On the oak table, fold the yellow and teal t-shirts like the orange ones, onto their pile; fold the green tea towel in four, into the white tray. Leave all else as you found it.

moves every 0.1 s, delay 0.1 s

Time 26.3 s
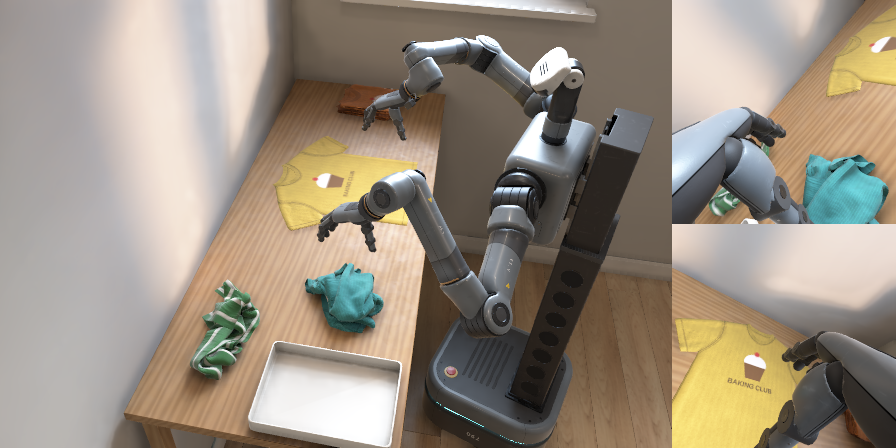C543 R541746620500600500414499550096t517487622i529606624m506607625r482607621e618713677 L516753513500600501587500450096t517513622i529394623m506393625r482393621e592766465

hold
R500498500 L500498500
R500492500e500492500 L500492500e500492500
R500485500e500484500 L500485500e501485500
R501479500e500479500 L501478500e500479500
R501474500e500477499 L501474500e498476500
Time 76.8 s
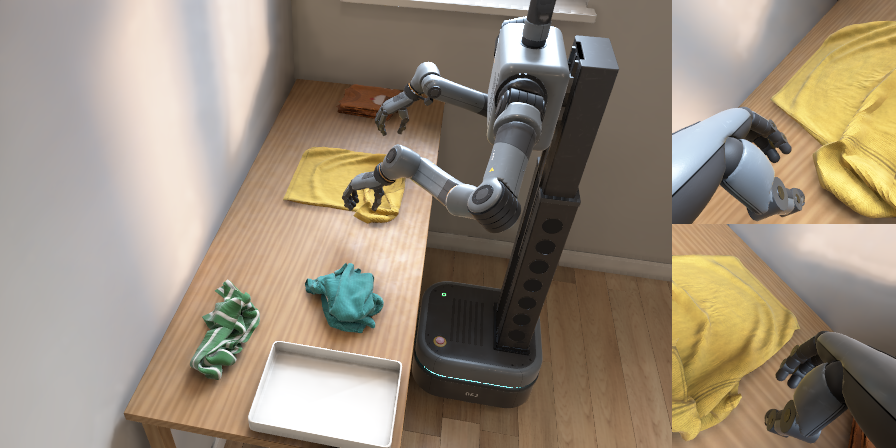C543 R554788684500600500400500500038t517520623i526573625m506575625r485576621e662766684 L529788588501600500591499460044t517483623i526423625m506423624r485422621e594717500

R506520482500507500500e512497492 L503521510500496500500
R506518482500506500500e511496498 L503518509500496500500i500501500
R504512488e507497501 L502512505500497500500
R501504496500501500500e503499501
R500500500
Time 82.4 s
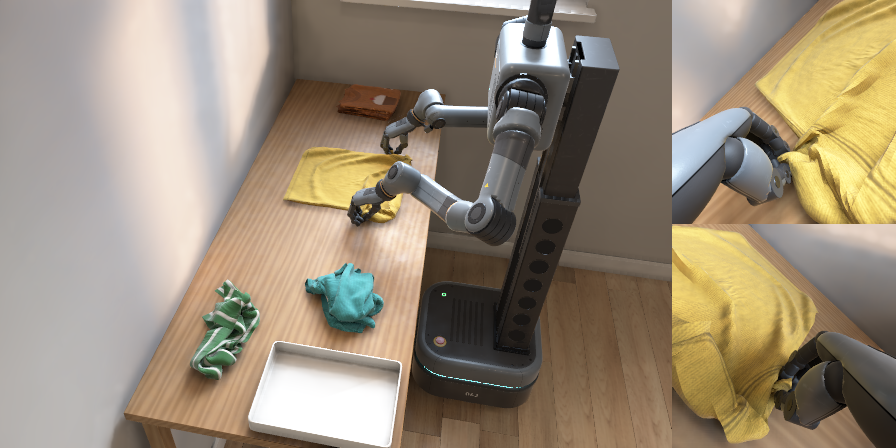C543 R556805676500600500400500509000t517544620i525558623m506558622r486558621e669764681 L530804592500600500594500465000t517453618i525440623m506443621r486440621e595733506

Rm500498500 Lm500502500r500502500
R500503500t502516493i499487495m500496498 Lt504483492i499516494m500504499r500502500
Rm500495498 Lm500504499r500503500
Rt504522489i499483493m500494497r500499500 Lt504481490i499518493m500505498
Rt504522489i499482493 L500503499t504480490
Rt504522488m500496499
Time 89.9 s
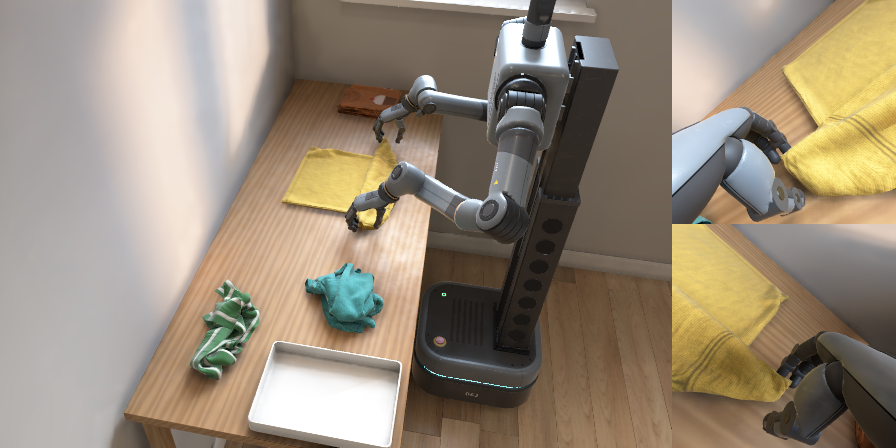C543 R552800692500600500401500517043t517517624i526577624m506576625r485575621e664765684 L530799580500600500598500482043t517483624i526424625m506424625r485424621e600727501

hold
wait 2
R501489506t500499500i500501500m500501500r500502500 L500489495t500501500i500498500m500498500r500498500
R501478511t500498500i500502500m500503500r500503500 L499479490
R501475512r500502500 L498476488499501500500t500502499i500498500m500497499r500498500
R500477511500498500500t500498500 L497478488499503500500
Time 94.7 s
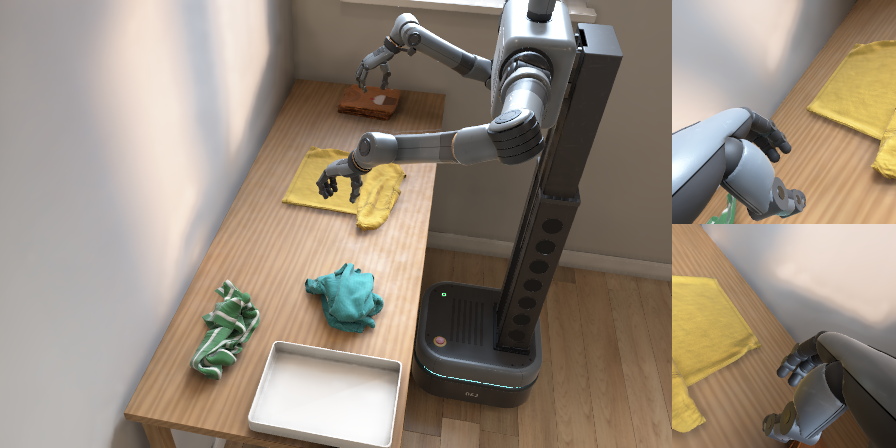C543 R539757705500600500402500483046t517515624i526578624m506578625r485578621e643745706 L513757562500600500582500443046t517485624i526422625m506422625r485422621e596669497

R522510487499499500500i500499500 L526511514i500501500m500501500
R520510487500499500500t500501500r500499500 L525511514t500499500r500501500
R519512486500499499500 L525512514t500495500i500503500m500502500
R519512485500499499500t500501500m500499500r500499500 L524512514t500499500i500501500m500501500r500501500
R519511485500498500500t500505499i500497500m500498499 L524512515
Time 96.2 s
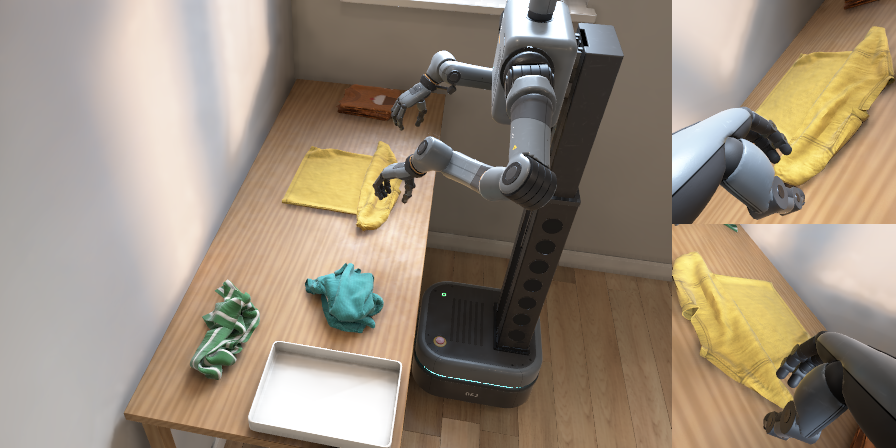C543 R569779677500600500403500475042t517517624i526576625m506576625r485577621e680740686 L553779588500600500582500442042t517482624i526424625m506424625r485423621e608702497

hold
hold
R500501501
hold
R498500498t500503500i500497500m500497500r500497500 L500500502t500497500i500503500m500503500r500503500
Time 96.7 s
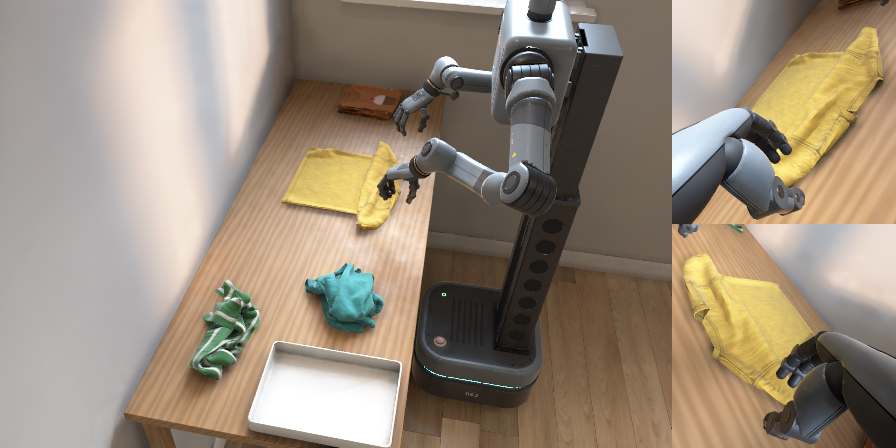C543 R569780676500600500403500474042t517517624i526576625m506576625r485577621e681739685 L554780590500600500582500442042t517482624i526424625m506424625r485423621e609703497

R492502493t500505499m500498499 L496502508t500494499m500502500
R486505489t500501500i500499500m500499500 L492504514500499500500t500499500i500501500m500501500
R484507488500501499500t500504500i500496500m500496500r500496500 L490506516t500497500i500504500m500504500r500504500
R485507489500502499500t501508499i500495499m500497500r501494500 L491508516500499500500t500493499m500503499r501506500
R487508489t500499500i500499500m500499500r500498500 L493508515500498500500t500501500i500501500m500501500r500502500
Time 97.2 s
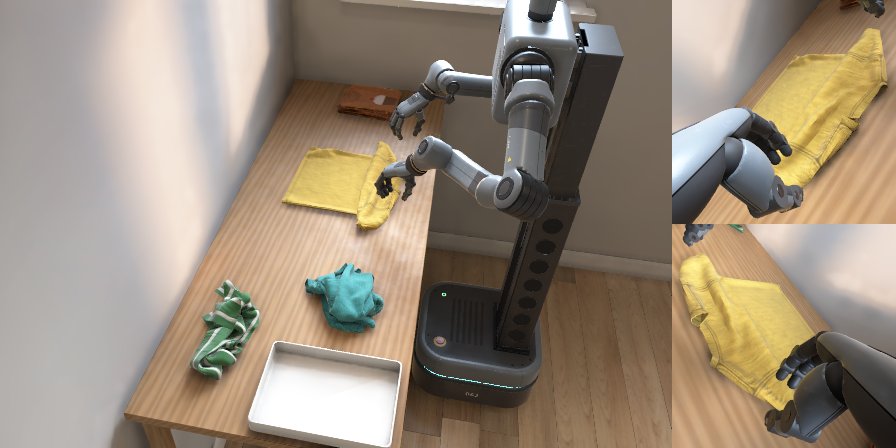C543 R564783671501600500403501475034t517522623i526572625m506572625r485572621e674744683 L551782595500600500582500443034t517479624i526428625m506428625r485428621e605713502

R489508489500501501500t500503500i500496500m500496500r500496500 L494508513t500497500i500504500m500504500r500504500
R491509490500501501500t499502500m500495500r500495500 L495509512500499501500t500498500i500505500r500505500
R492510491500501500500t500507500i500496500 L496510511500499500500t500492500m500508500
R493511492500502500500t500503500i500495500m500495500r501494500e494503498 L496510511501498500500t500496500i500505500m500505500r501506500
R495511493t500506500m500495500r500494500e496502501 L497511510t500497500i500505500m500505500r501506500
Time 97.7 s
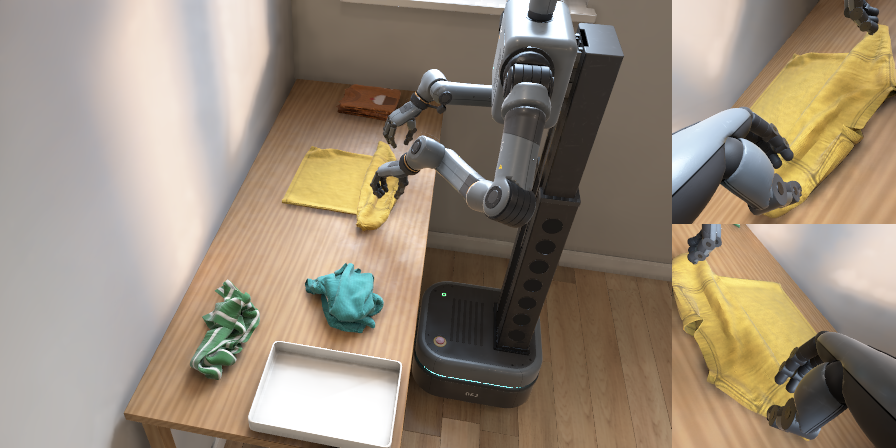C543 R559787666500600500403500477024t517527623i525567625m506567625r486566621e669746680 L548787601500600500584500445024t517473623i525434625m506433625r486434621e603720507

R497512495500501500500t500503500i500495500m500495500e498501499 L499512508500499500500t500497500i500505500m500505500
R499513495500501500500t500503500i500495500m500495500r500495500e499500496 L500512507500498500500i500505500m500505500r500505500
R499514495500502500500t500503500i500495500m500495500e500500497 L500513507t500496500i500505500m500505500
R500515495500502500500t500503500i500495500m500495500r501494500e500500502 L500516506500498500500t500496500i500505500m500505500r501506500
R500517497500502500500t500504500i500495500m500495500r501494500e500500502 L499517505t500496500i500505500m500505500r501506500
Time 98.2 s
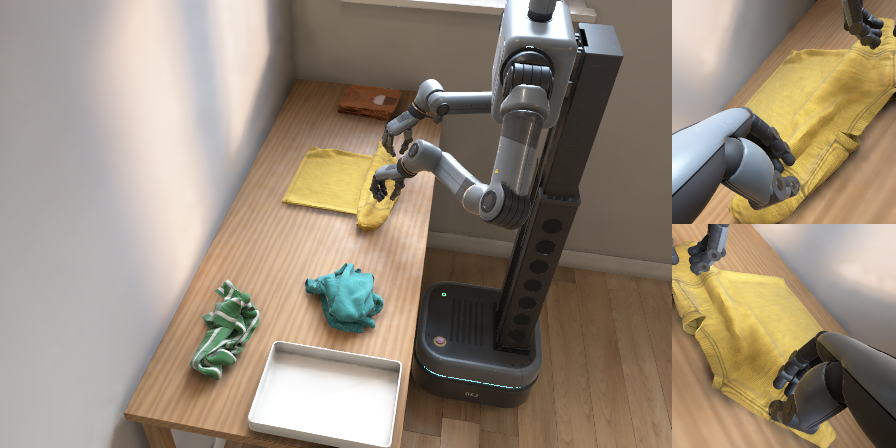C543 R557795662501600500402501481010t517533623i525559625m506559625r486558621e668747680 L547794606500600500585500448010t517468623i525442625m506442625r486442621e604728513

R499515499t500504500i500495500m500495500 L500515504500499500500t500496500i500505500m500505500
R500509499t500504500i499495500m500495500 L500508503t500496500i500505500m500505500r500503499
Rt500504500i500495500m500496500 Lt500496500
Rt500504500 Lt500496500
Rt500504501r500499500 L501500499t500496500
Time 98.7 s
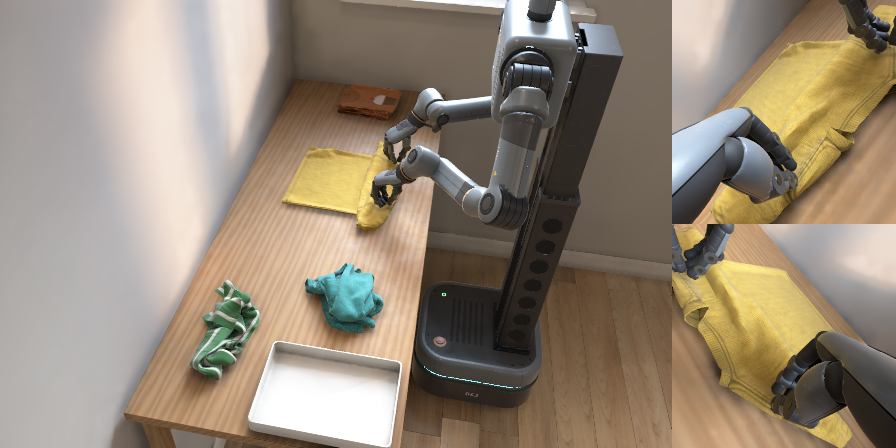C543 R557800662501600500402501482000t517538623i524552625m506552625r487552621e668747680 L547799608500600500586500449000t517462624i524448625m506449625r487449621e604731515

Rt500503499i500497499m500499499 Lt500494498i500504498m500502499
Rt501513495i499492496m500496498 L500500500t502483493i499511495m500505497
R500499500t502516494i499490496m500495498
Rt502514495i499492497 Lt501493497i500505498m500502499
R500499500t501505499i500496499m500499500 Lt501500500i500502500m500500501
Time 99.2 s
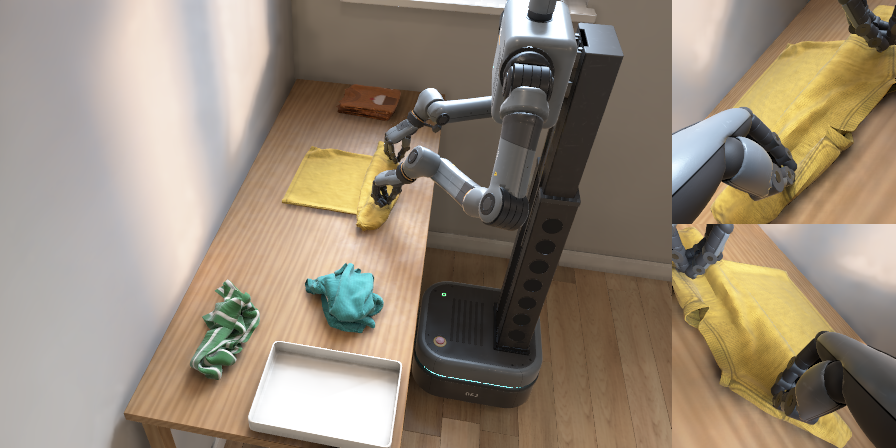C543 R557800662501600500402501482000t516542623i524551624m506550624r487551621e668747680 L547799608500600500586500449000t516458622i524449624m506450624r487449621e604730515

Rt501501499i500498499m500500499
Rt501501499m500500499 Lt500499500
Li500502499m500500499
Rt500502499i500498499 Lt500498499
R500504500m500499500 L500504500
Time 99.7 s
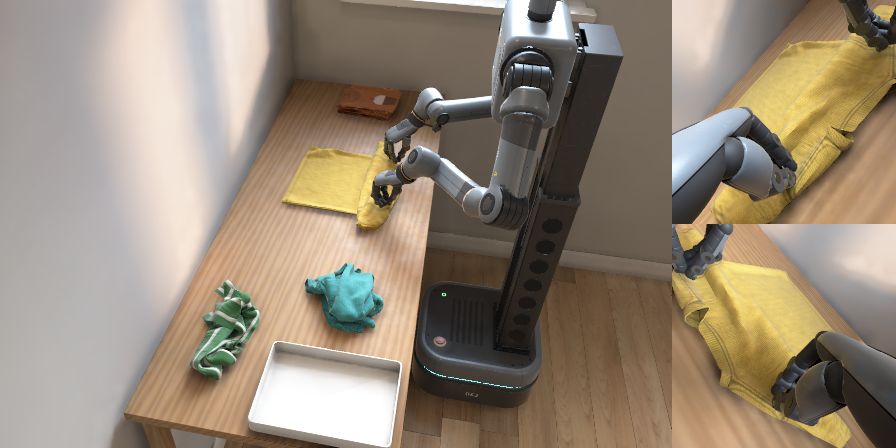C543 R557800662501600500402501482000t516540623i524552625m506550624r487551621e668747680 L547799608500600500586500449000t516460623i524449625m506450624r487449621e604730515

R500509500 L500509500
R500509500 L500509500
R500505500 L500505500t501490497i499508498m500504499r500504500
R500502500t502511497i499491498m500495499r500496500 L500502500t504477490i499516494m500508497
Rt503524490i499484494m500492497 L500501500t505467483i498522490m500511495
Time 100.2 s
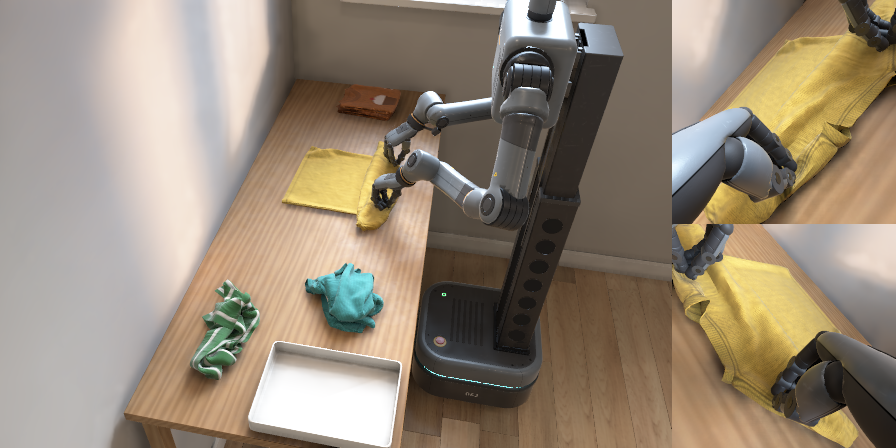C543 R557803662501600500402501482000t516540623i524551624m506550624r487551621e668747679 L547803608500600500586500449000t516459623i524449625m506450624r487450621e605732516

R500501500t505534483i498477490m500489495 L500501500i498521489
R500502500m500490494 L500501500
Rt506531483 L500502500i498520490
R500501500t507531483i498479489m500489494
R500501500 L501501500
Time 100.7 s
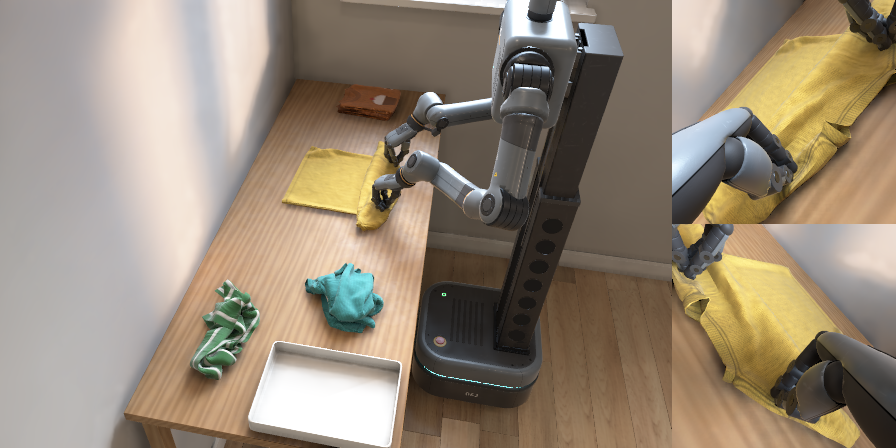C543 R557803662501600500402501482000t515544622i524548624m506549625r487547621e668747679 L547803608500600500586500449000t515456622i524450625m506451624r487453621e605732516

R501501500 L501501500
R504501500 L503502499
R507502500 L506502498
R510502500 L509501497
R511501499 L510502496
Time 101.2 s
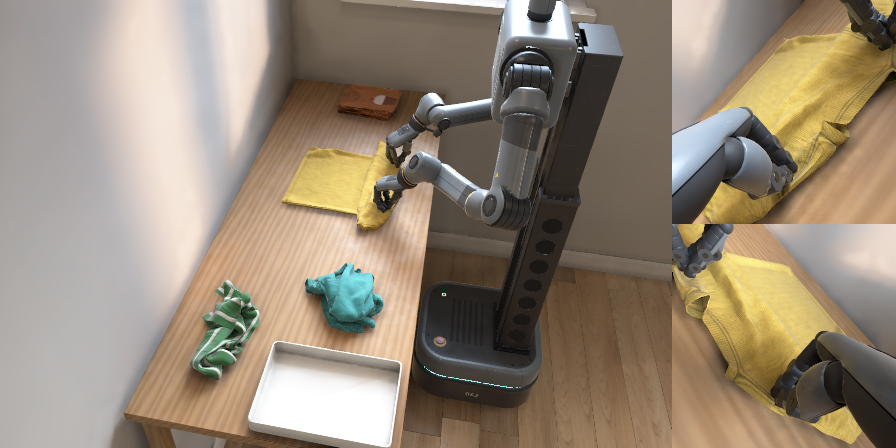C543 R559804662501600500402501482000t515544622i524549624m506549625r487547621e669746679 L548804608500600500586500449000t515456622i524451625m506451624r487453621e606732516

R511501499 L510502496
R510501499 L510501496
R510501499 L510501496
R511501499 L510502496
R511501500 L510502496
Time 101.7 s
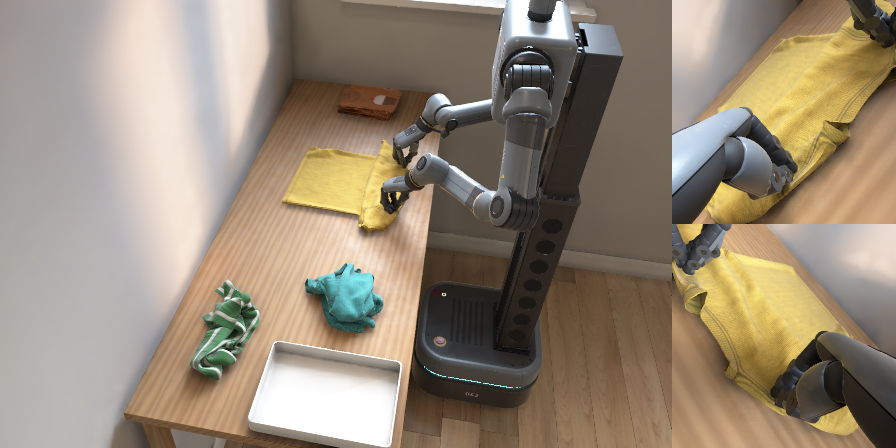C543 R565804661500600500402500482000t515544622i524549624m506549625r487547621e674744679 L553804606500600500586500449000t515456622i524451625m506451624r487453621e610731514

R510501500 L511501496
R510501499 L510501497
R511501499 L510501497
R511501500 L510501496
R511501500 L510502496
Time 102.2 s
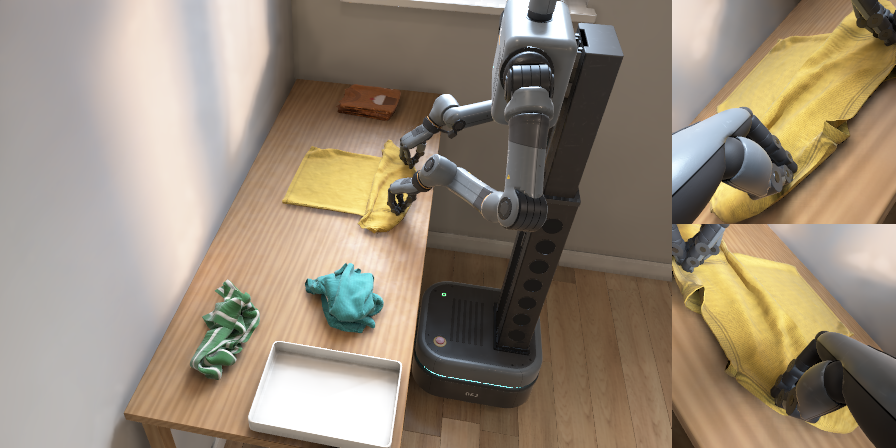C543 R570804661500600500402500482000t515544622i524549624m506549625r487547621e679741678 L559804604500600501586500449000t515456622i524451625m506451624r487453621e614730513

R510501499 L510501496
R510501499 L510501496
R511501500 L509502496
R511501500 L509502496
R510501499 L510501496
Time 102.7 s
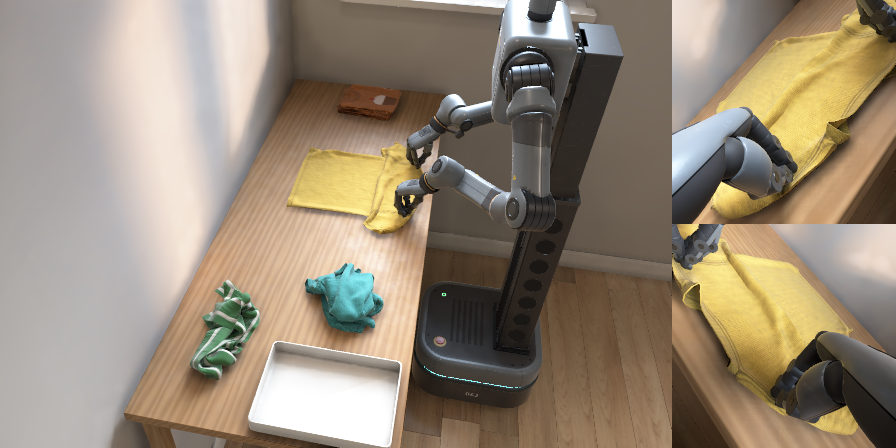C543 R576804661500600500402500482000t515544622i524549624m506549625r487547621e684738678 L564804602500600501586501449000t515456622i524451625m506451624r487453621e618728511

R511501499 L510501496
R508501500 L507502497
hold
hold
hold
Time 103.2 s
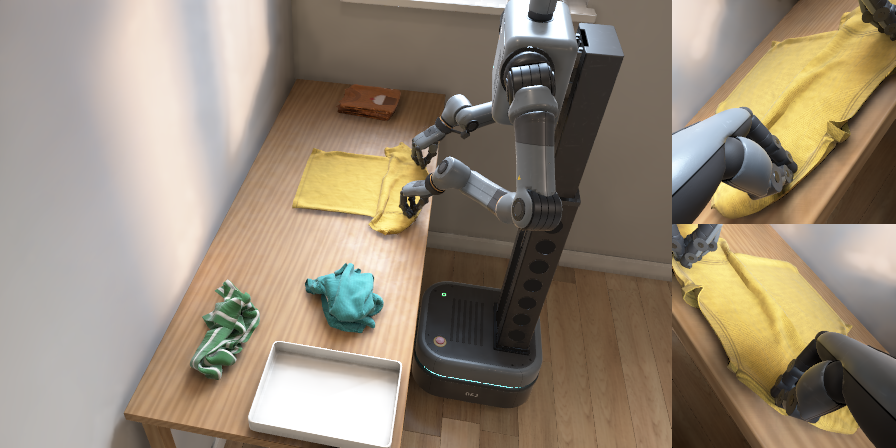C543 R580804660500600500402500482000t515544622i524549624m506549625r487547621e688735678 L567804601500600501586501449000t515456622i524451625m506451624r487453621e621727510

hold
R496488499500501500500 L497486497499499500500
R492476498 L493472496
R491476496 L490471498m500511494
R492485495 L488478500
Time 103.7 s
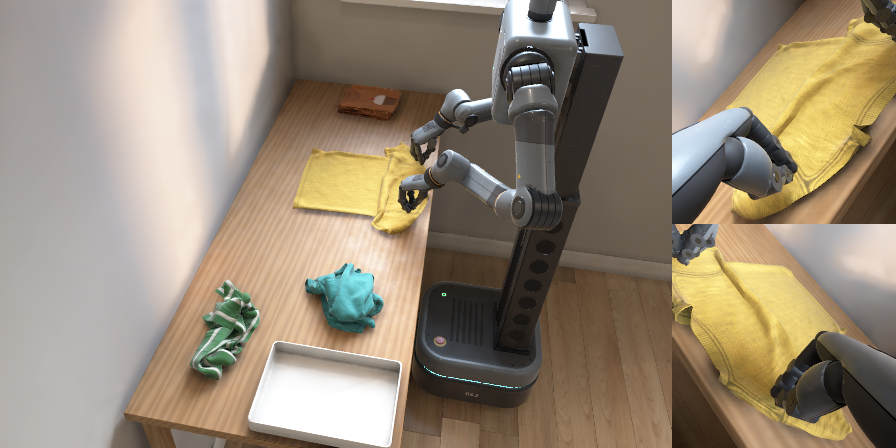C543 R578798660500600500402500483000t515544622i524549624m506549625r487547621e688735677 L565796600500600500587500450000t515456622i524451625m506451624r487453621e620725508

R494491495 L483485503
R496495495500498500500t504513495i499492496m500497497r500504500 L479489506t504483493i499511495m500504497r500496500e480502503
R496497495i499493496 L475491508
R496498494500498500500t504516493i499490495m500496497 L471492509t505480491i499513493m500505496
R496498493500498500500t505526488i499484492m500493496 L467492509
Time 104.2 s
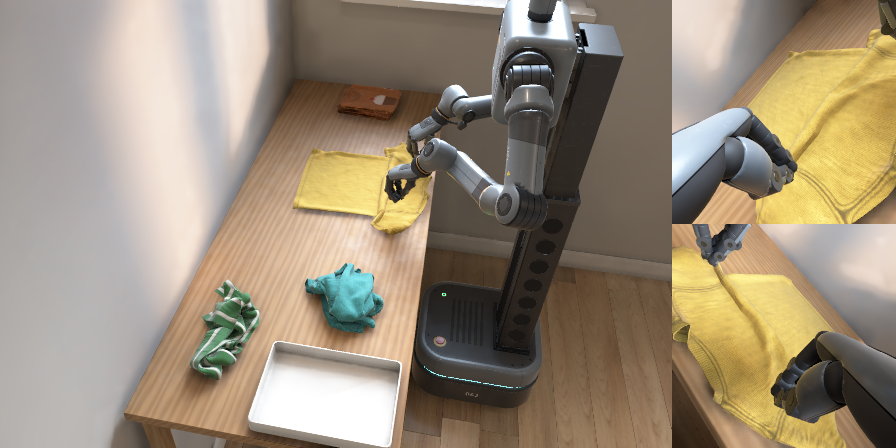C543 R575794657500600500402500481000t516544622i524551625m506550624r487550621e685737677 L554789603500600500587500450000t515456622i524449625m506450624r487449620e612724508

R496498493500498500500t504521490i499486494m500494497 L465493510t503484492i499511494m500505497
R497498493499498500500t503512494i499491496m500496498 L463494511t502492496i499506497m500502499
R497499493499498500500t501503498i500496498m500499499 L463496511t501500499i500502499m500500501
R497499493500498500500t501497500i500499500m500501500 L464496512t501503500i500501500m500499500e473503515
R498499492t500498500 L465497513500499500500t500502500i500501500e473502516
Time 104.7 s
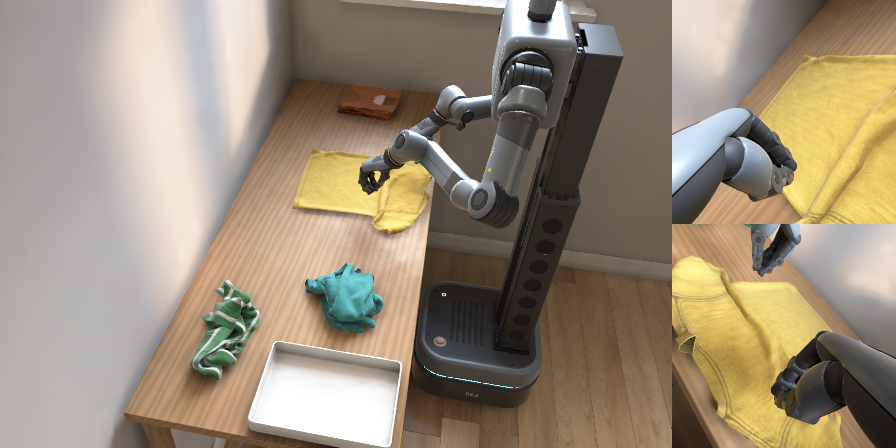C543 R573793653500600500403500477000t515544622i524552625m506551624r487551621e683739677 L535786608500600499586500450000t516457622i524448625m506449625r487449621e598728515

R498500491500499500500i500499500 L467498512i500501500
R498500490500498500500 L469499512
R498500490 L470500513
R498500489 L471501515m500501501
R499500488 L471502517m500501500
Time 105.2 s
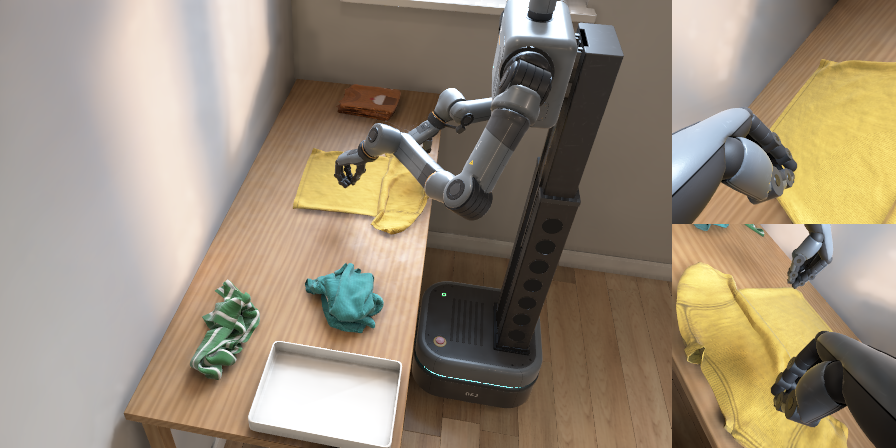C543 R572793648500600500403500475000t515542622i524552625m506552625r487551621e681740675 L517786615500600499587499450000t515459622i524448625m506448624r487449621e585729524

R499501487m500499500e497503500 L472503518
R499502486e495503504 L472504520t501499500
R499502487e495503503 L472505521m500501500
R499502487e495503502 L473506521i500501500
R499502486e495504502 L475508520
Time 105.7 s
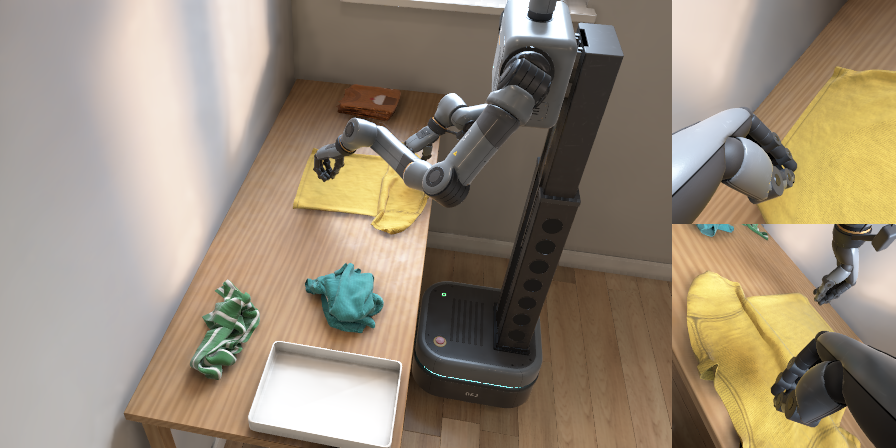C543 R571794640500600500403500475000t515541622i524552625m506551625r487551621e679741674 L502788625500600499587499450000t516459622i524448625m506449625r487449621e574731537

R499502486t501501500e494504503 L476508520i500502499
R498503488e493503503 L478508520t501498500m500501499
R498504489e493503504 L480510519
R499507490i500499499e493504505 L482513517
R499512491e492504508 L484519516
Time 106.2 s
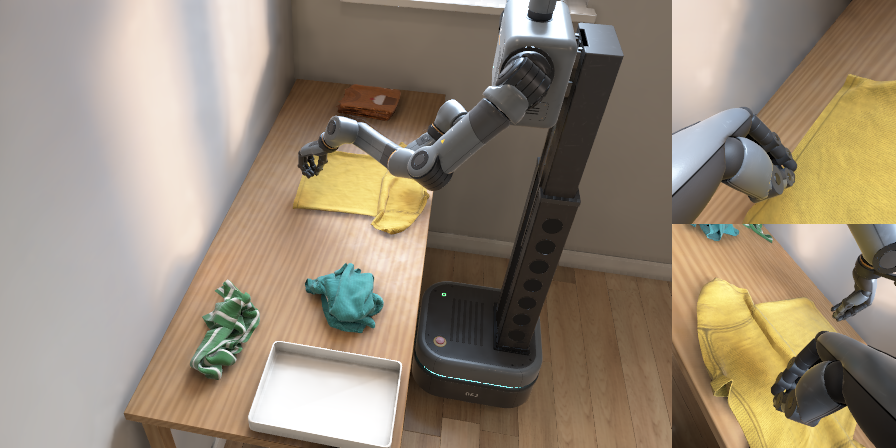C543 R571796634500600500403500475000t516541622i524552625m506551625r487551621e675743676 L489794636500600499587499450000t516459622i524448625m506449624r487449621e566730553

R499516492m500499499e493503505 L487522514
R499511496 L493516509
Ri500498500
Rm500499500
Rt501502500
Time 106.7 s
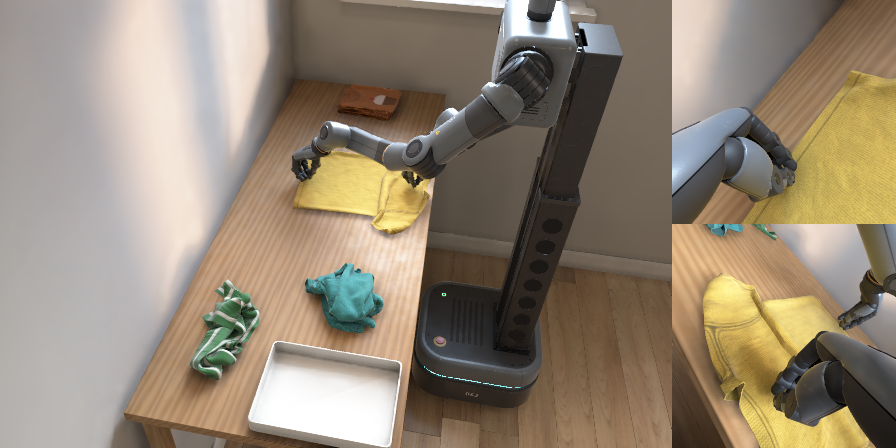C543 R570801631500600500403500475000t516542622i524552625m506551624r487551621e673745677 L485801641500600499587500450000t516459622i524448625m506449624r487449621e564730564

R500501500 L500500499
R500504500 L500505500
R500507500 L500508500
R500506500 L501507500
R500504500
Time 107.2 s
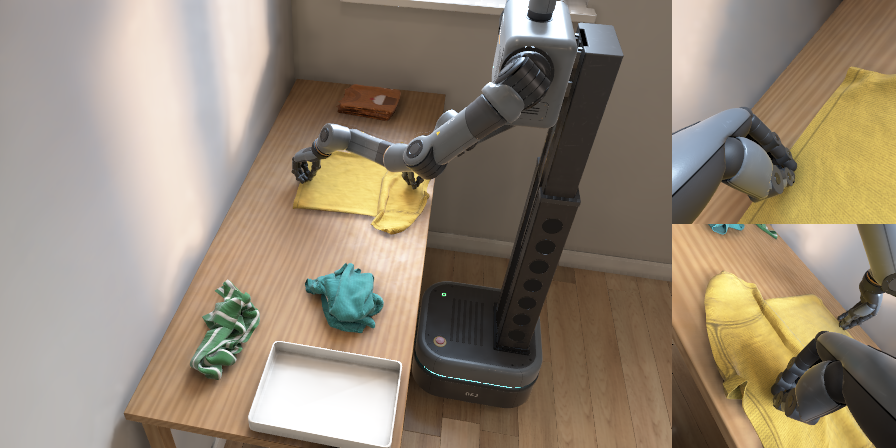C543 R570803631500600500403500474000t516542623i524552625m506551625r487551621e672745677 L485803641500600499587500450000t516459622i524448625m506449624r487449621e565730565

R500502500 L500501500
L500501500t502486495i499511496m500507498r500504500
R500501500 L500502500t504474488i498519493m500511496
Lt506469483i498522490m500512494
R500501500 L500501500t506469484i498522490
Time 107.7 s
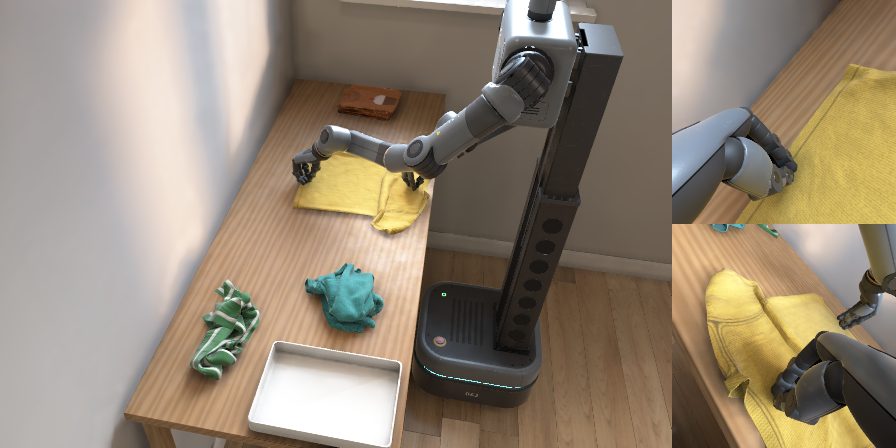C543 R570804631500600500403500475000t516542623i524552625m506551625r487551621e672745677 L485804641500600499587500450000t515456622i524450625m506451625r487452621e565730565

R500501500t502514494i499488495m500492497r500496500
R500502500t504526487i498481491m500489495 L501501500
Rt506532483i498477489m500487494 L500501500m500512494
R500501500 L497502501i498521489
R500502500i498478489 L494501501
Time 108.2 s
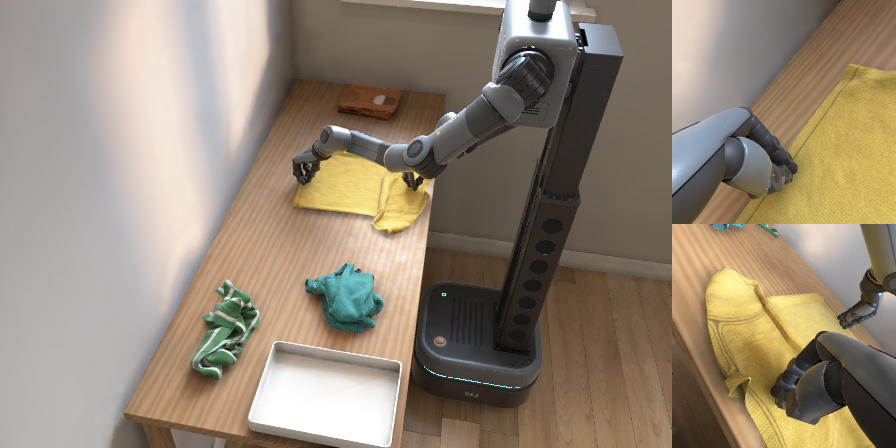C543 R570804631500600500403500475000t515545621i524550625m506550625r487547621e672745677 L484804641500600499587500450000t514455622i524452624m506451625r487453621e565730566

L492501501
L491502501m500512493
R500501500 L491501501
L492501501
L492501502
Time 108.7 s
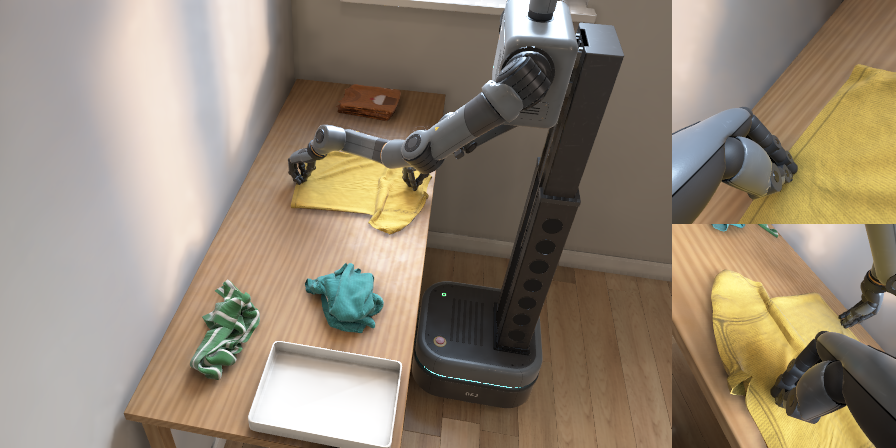C543 R570804631500600500403500475000t515545622i524549625m506549625r487547621e672745677 L481804641500600499587500450000t514455622i524451624m506451625r487453621e563729569

L492501502
L492501501
L492501501
L492501501
L492501501
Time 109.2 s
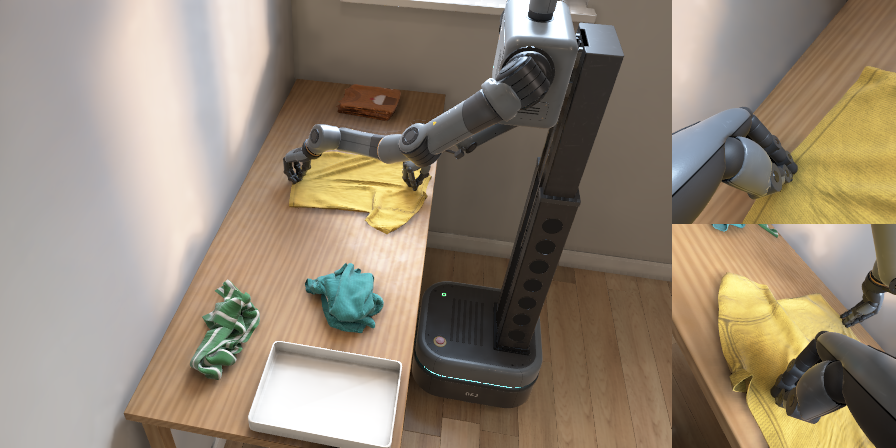C543 R570804631500600500403500475000t515545622i524549625m506549625r487547621e672745677 L477804642500600499587500450000t514455622i524451624m506451625r487453621e562727573

L491501502
L492501502
L495501501
hold
hold
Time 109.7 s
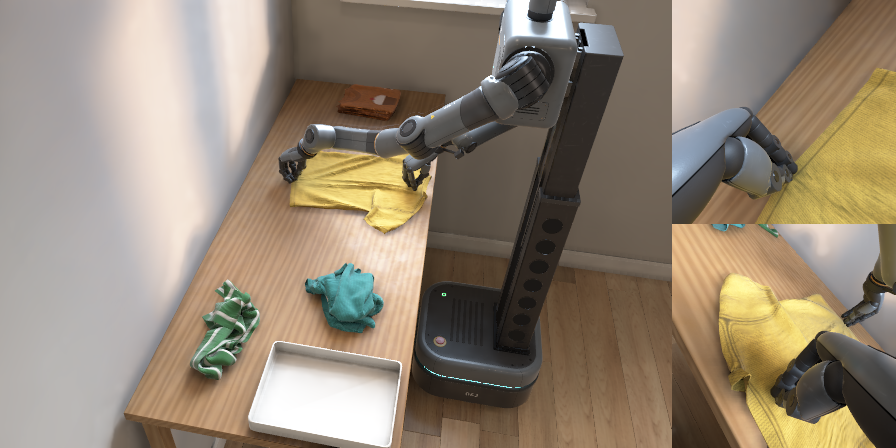C543 R570804631500600500403500475000t515545622i524549625m506549625r487547621e672745677 L473804643500600499587500450000t515455622i524451624m506451625r487453621e560724578

hold
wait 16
R499489498500498500500 L500490496t507473486i498519491m500510494r500499500
R497478496500497500500 L501479492501501499500t505483493i499510495m500505496r500497500
R495477493500496500500m500488493 L501477488t503503500i501494500m500492500r499492500
R495483490500495500500 L502482486501499500500t502504501i501493501m500497499r500495500
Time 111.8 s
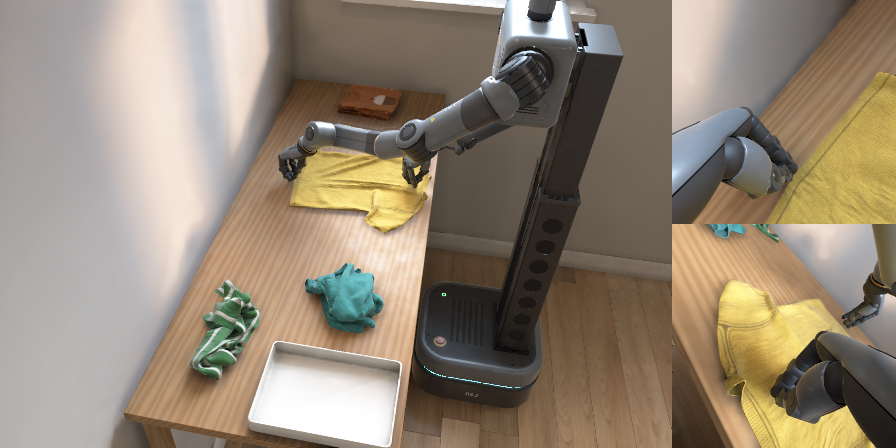C543 R570800630500600500404500472000t515545622i524549625m506550625r487547621e672745678 L474800641500600500587500450000t515455622i524451624m506450625r487452620e560725573

R493488487500494500500 L501487483500497500500t502509502i501492500m500492500r499492501
R490492484500493500500t504514494i499491495m500496496r500504500 L500491480500496500500t501506502i500497500m500498500r500497501
R489495480500493500500e476509503 L499493476500496500500t500509501i501494500m500493500r499492500
R488495476500494500500t505519492i499488494m500494496e470509508 L498494473500496500500t500503500i500498500m500498500r500498500
R488496475500494500500t505524488i499484492m500492495e467508509 L499495472500496499500t500507500i501493500m500493500r499493500
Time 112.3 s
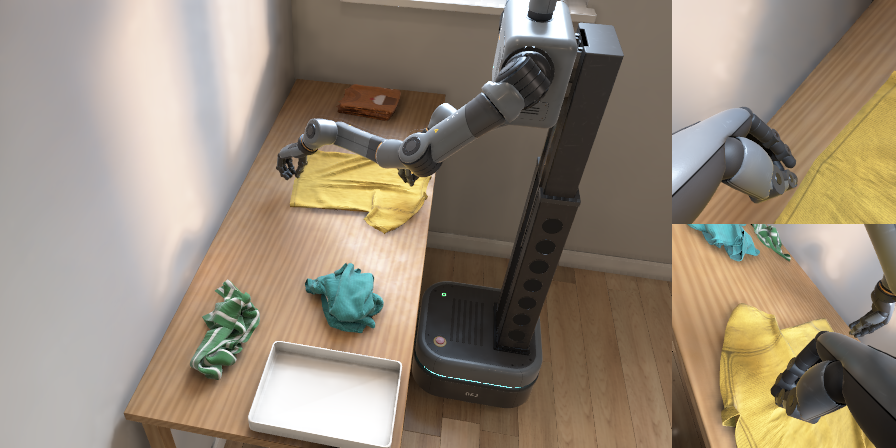C543 R565794622500600500408500462000t515545622i524551625m506551625r487550621e663748678 L474793631500600500589500454005t517464624i524442625m506442625r486442621e561726560

R488497475500493500500t504516493i499488495m500494497e466507508 L499496472500496499500t500501500i500499500m500499500r500499500
R489498477499493500500t502507496i499493497m500497498e466505509 L499497474500495500500t500506500i501494500m500494500r499494500
R490499480499494500500t501499500i500498500m500499500e468503508 L500499477500496500500t500510500i501490500m500490500r499490500
R491504484500494500500t501497500i500499500m500499500e474502505 L501505480500497500500t500515500i501486500m500486500r499490500
R492510486500494500500m500499500e476500505 L502512482500497500500r499489500
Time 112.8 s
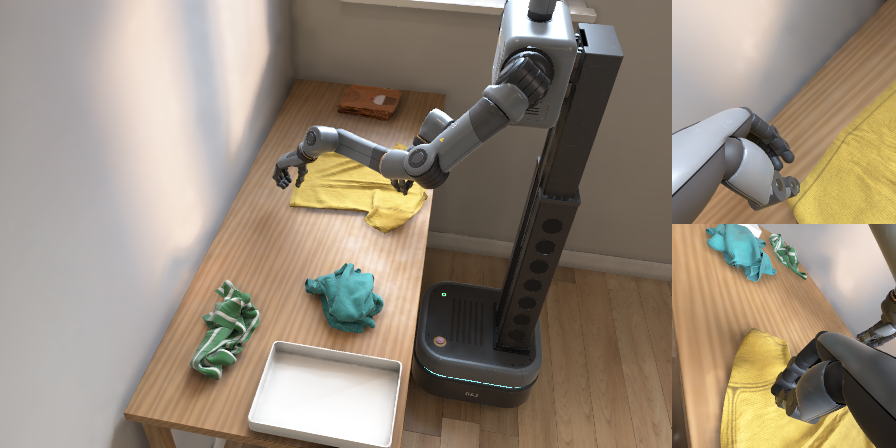C543 R559792609500600500413500451000t515545621i524552625m506552625r487551621e645752682 L474791617500600501592500462022t517472624i525434625m506434625r486434621e564726549

R493516487499494500500t500499500m500500499e477499507 L503519484
R494519489499495500500i500499500e482499505 L503522486500498500500m500498500
R496513494 L502516492
hold
Ri500499499
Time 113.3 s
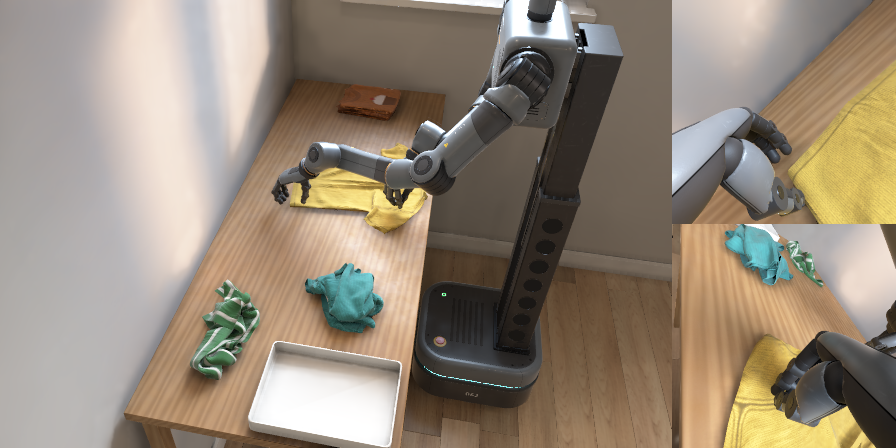C543 R556800603500600500418500443000t515542622i524552625m506552625r487551621e635752684 L475799609500600501594500465043t516483624i526424625m506423625r485423621e567729546

Rm500499500
hold
hold
R500502500t501501499i500502500 L500502501
R501506500 L500507503
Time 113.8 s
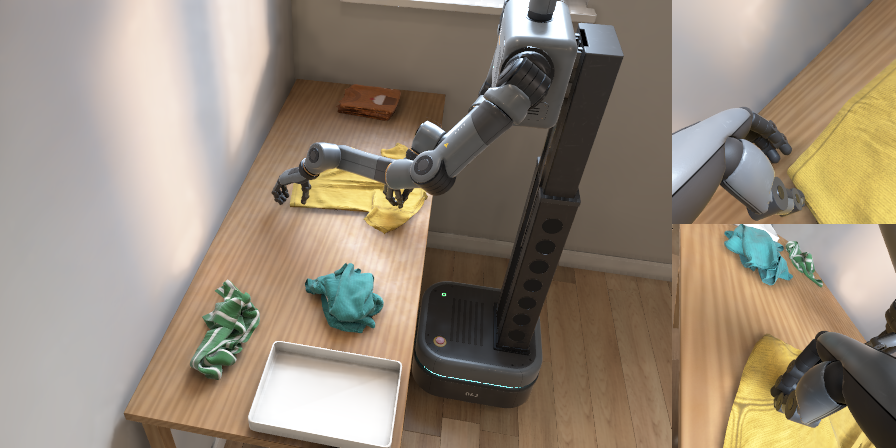C543 R556800603500600500418500443000t515541622i524550625m506552625r487551621e635752684 L475799609500600501594500465044t516483624i526424625m506423625r485423621e567729546

R501509500 L501510504
R500510500m500499500 L501510504
R500509500 L501508503
R500506500 L500506501
R500503500t501502500i500499500m500496500r500496500 L500504500
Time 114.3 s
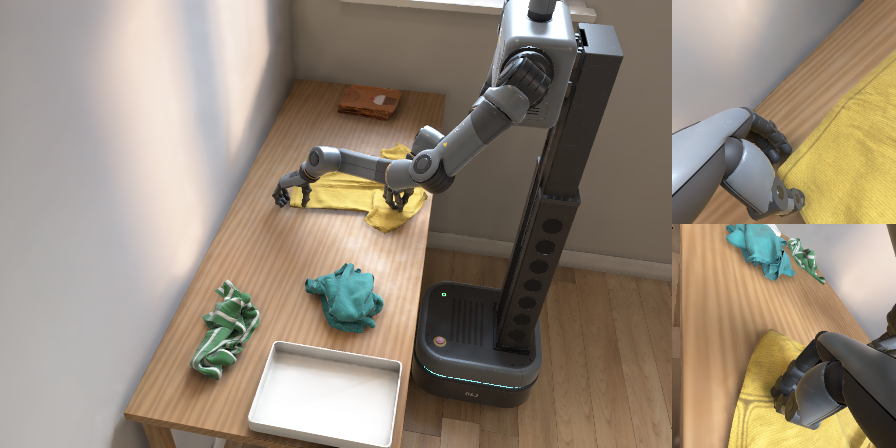C543 R556804603500600500418500443000t515540622i524549624m506551625r487551621e635752684 L475804611500600501594500465044t516483624i526424625m506423625r485423621e567730550

R500503500t503514495i499492496m500493497 L501504500
Rt505527488i499484492m500490495
Rt506533483i498480490m500489494
R500503501 L500503499t501500500
Rt507530484 Li500499500
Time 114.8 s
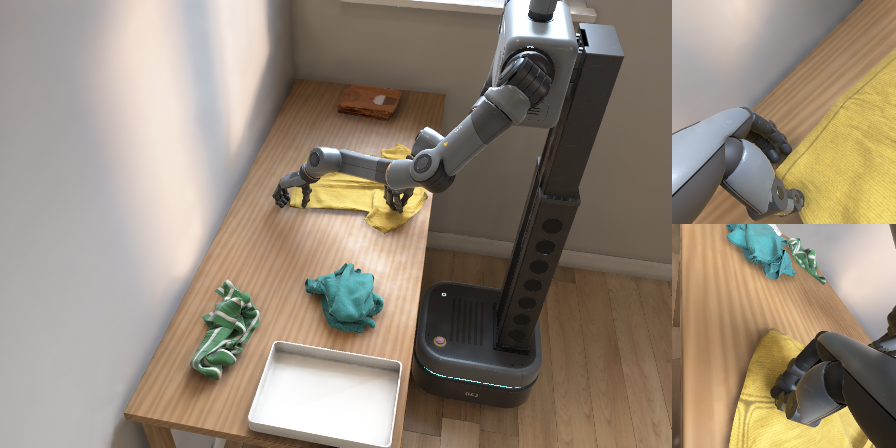C543 R556804603500600500418500443000t514544621i524548624m506549625r487547621e635752684 L475804611500600501594500465044t516484624i526424625m506423625r485423621e567730550

Li500499499
Ri498480490 L500504499
Rt507530485 Lt501498500i500502500m500501500r500505500
Lt501492499i500505500m500502499r501507500
Rt508530484 Lt502485498i499509499m500504499
Lt502483497i499509499m500505499
